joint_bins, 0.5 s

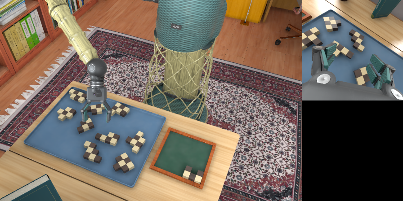R joints 110 45 52 111 53 38 69, 830 -155 102, 62 23 -75, 35 -94 0, 93. Torso joints 633. Camera 1443 337 1057, -63 -24 -74, -37 93 2

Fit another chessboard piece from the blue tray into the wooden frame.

130 161 126 137 111 159 160 211 128
